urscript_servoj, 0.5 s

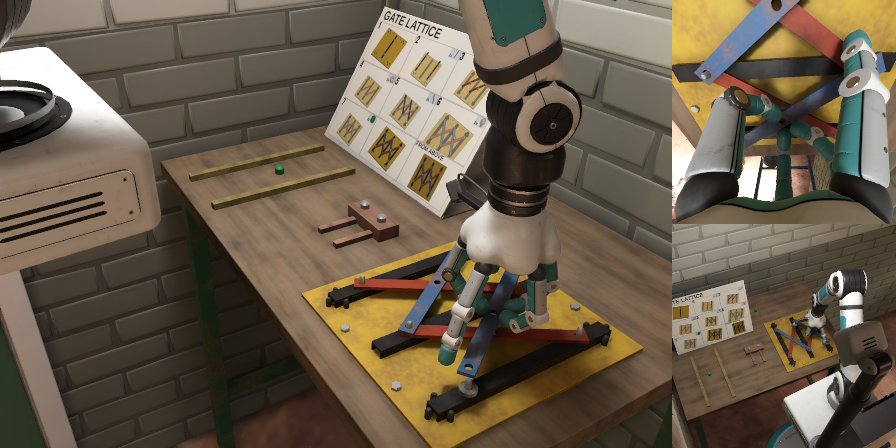R joints 22 46 110 1 24 39, 509 -179 50, 0 1 -100, 47 -88 -1, 17, tips 0 -17 134, 94 -30 144, 9 13 133, -9 13 132, -89 -29 145. Torso joints 770. Base. Camera 40 -538 512, 48 71 -52, 83 -56 0
servoj([0.3824, 0.7997, 1.9173, 0.0148, 0.4258, 0.6811])
rq_move(228)
set_thumb([0.000, -0.017, 0.134])
set_index([0.094, -0.030, 0.144])
set_middle([0.009, 0.013, 0.133])
set_ring([-0.009, 0.013, 0.132])
set_little([-0.089, -0.029, 0.145])
set_torso([0.770])
set_base([0.000, 0.000, 0.0000])

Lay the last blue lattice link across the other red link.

servoj([0.3844, 0.8099, 1.9106, 0.0037, 0.4195, 0.6951])
rq_move(252)
set_thumb([0.000, -0.002, 0.121])
set_middle([0.011, 0.002, 0.127])
set_ring([-0.011, 0.003, 0.127])
set_base([0.000, 0.000, -0.0001])
